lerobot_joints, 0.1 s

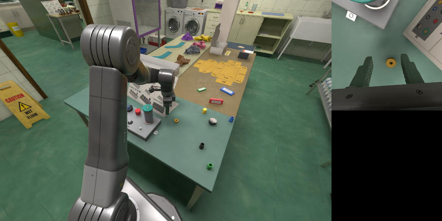R joints 65 44 77 0 60 -105, 228 -525 126, 0 1 -100, 64 -77 -1, 47. Torso joints 472. Base. Head -52 45. Camera -120 -67 696, 43 -56 -71, -79 -62 0
{"j1.pos": 65.4, "j2.pos": 43.9, "j3.pos": 76.8, "j4.pos": 0.0, "j5.pos": 59.6, "j6.pos": -105.0, "grip.pos": 42, "t1.pos": 472.1, "forward.pos": 0.0, "left.pos": 0.0, "turn_left.pos": 0.0, "pan.pos": -52.0, "tilt.pos": 45.1}

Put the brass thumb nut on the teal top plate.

{"j1.pos": 68.6, "j2.pos": 48.6, "j3.pos": 75.3, "j4.pos": 0.3, "j5.pos": 55.8, "j6.pos": -117.1, "grip.pos": 42, "t1.pos": 472.1, "forward.pos": 0.0, "left.pos": 0.0, "turn_left.pos": 0.0, "pan.pos": -52.0, "tilt.pos": 45.0}
